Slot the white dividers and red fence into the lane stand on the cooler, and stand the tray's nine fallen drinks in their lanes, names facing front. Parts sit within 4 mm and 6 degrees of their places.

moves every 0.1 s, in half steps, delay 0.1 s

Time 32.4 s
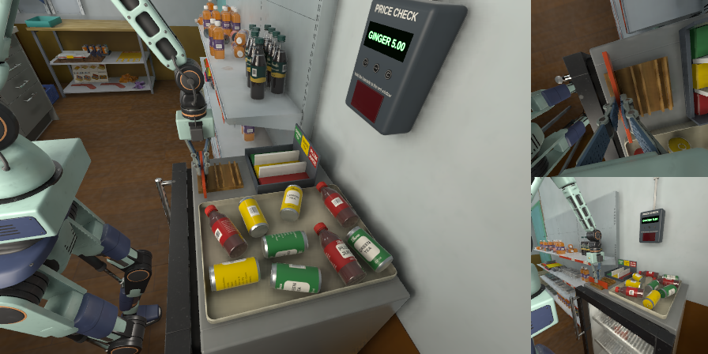C539 R456621404500600500597500525007e408480386

hold
R500494500
R500472500
R504450502
R522444507
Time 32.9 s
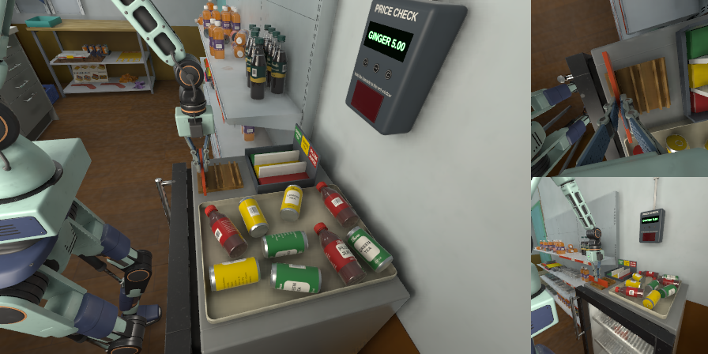C539 R457615404500600500597500525007e405477384

R548450512
R583460521
R609470528
R619484531
R613494530
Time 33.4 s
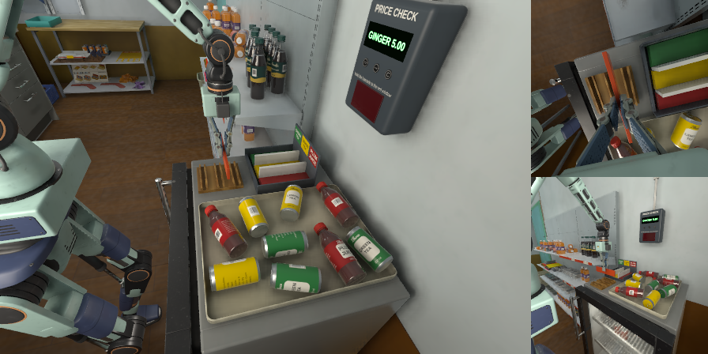C539 R480605410499600499597501525007e414483387

R593504526
R567512519
R538516511
R516516505
R506512502
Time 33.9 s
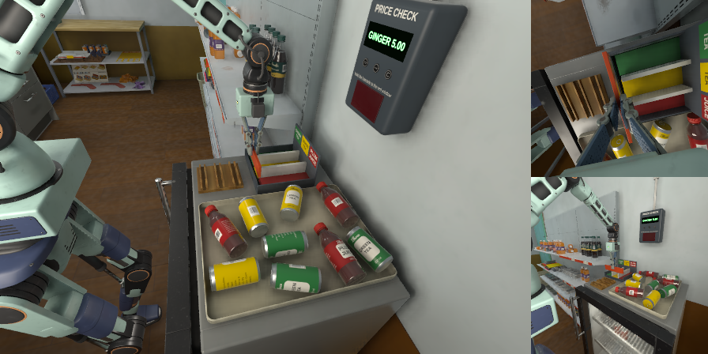C539 R496608414500600499597501525007e425493392

R502508500
hold
hold
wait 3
R500502500
R504506502
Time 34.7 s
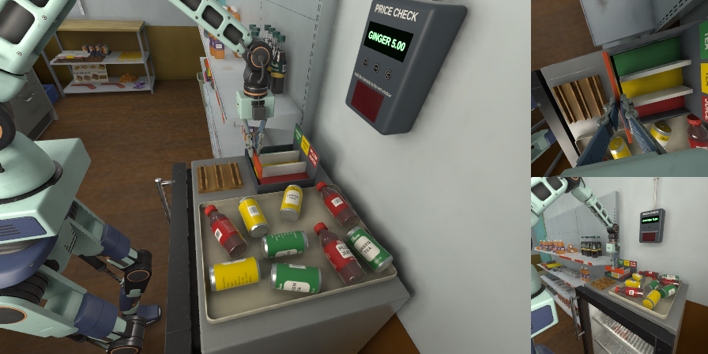C539 R496609414500600499597500525007e425493392

R506508502
R504510502
R502508500
R500508500
R500510500
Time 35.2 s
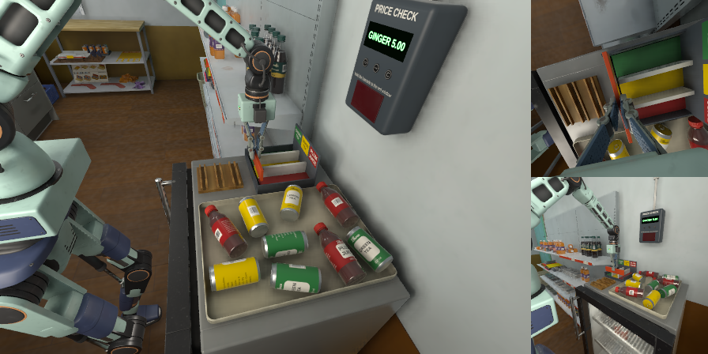C539 R497612415500600499597500525007e426495393

R500510500
R500510500
R500510500
R500510500
R500510500
